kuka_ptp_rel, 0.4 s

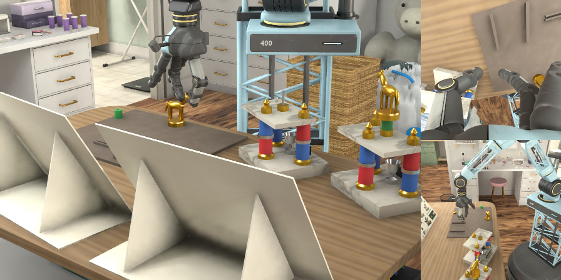R joints 10 34 -15 102 12 46 110, 683 -239 174, 0 0 -100, -77 -64 0, 33, tips 0 -29 176, 30 122 159, 0 27 178, -30 124 157. Torso joints 505. Camera 2351 1 659, -94 -10 -34, -10 99 -2

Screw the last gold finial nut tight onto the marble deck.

PTP_REL {A1 10.44, A2 3.40, A3 3.26, A4 -3.58, A5 -1.70, A6 -0.38, A7 -17.65}
GRIP(32.8)
